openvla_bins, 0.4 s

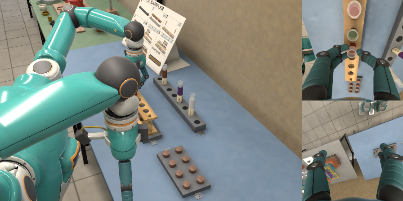R -50 156 662, 1 81 58, -11 -58 81, 126, tips 0 -75 146, 12 74 147, -12 74 147. L -65 -55 1308, -2 81 58, 92 -21 33, 17, tips 0 18 145, 12 -17 147, -12 -15 147. Base. Camera 856, -1 -81 -58

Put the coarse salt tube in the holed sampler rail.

128 128 128 128 128 128 255 128 128 128 128 128 128 128 128 128 156 110 108 128 130 127 66 128 133 128 128 123 128 128 121 128 128 128 128
